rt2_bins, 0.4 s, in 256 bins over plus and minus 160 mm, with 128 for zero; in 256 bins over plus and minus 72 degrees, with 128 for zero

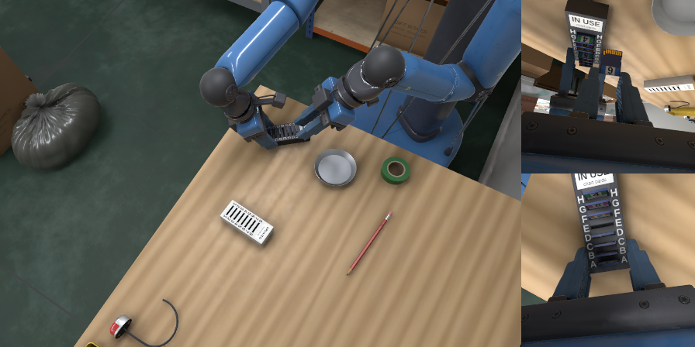R 546 123 21, -39 10 -91, 24 97 1, 45. L 482 176 89, 62 -16 -77, 24 97 0, 23. Camera 720 602 876, -12 -41 -90, -92 38 -5

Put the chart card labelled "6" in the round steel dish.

0 133 125 150 128 130 128 0 105 164 124 129 133 128 196
